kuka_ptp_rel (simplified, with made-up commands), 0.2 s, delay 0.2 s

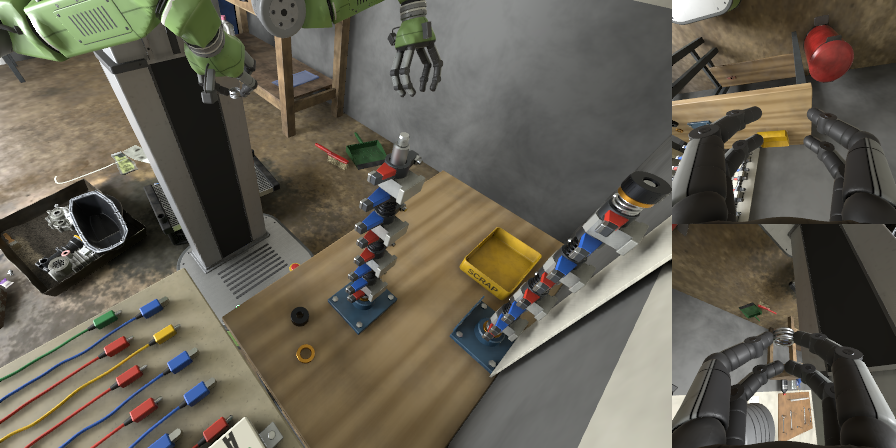R joints -39 -56 53 109 96 -138 -122, 109 38 991, -49 46 -74, -69 -73 1, 19, tips 18 -18 146, 18 17 146, -18 8 143, -18 -8 143. L joints 69 -34 50 94 74 -130 -117, 292 438 940, 44 -10 -89, 21 98 0, 50, tips 19 33 147, 18 -33 147, -18 -33 147, -18 33 147. Torso joints 805. Base. Camera 708 -250 1285, -46 48 -75, 68 74 5

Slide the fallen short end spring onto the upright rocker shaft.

R: PTP_REL {A1 4.02, A2 2.28, A3 5.91, A4 -3.34, A5 1.12, A6 -0.73, A7 7.40}
R: GRIP(4.1)
R: SET_index({index_x 0.0, index_y -0.9, index_z 0.1})
L: GRIP(49.7)
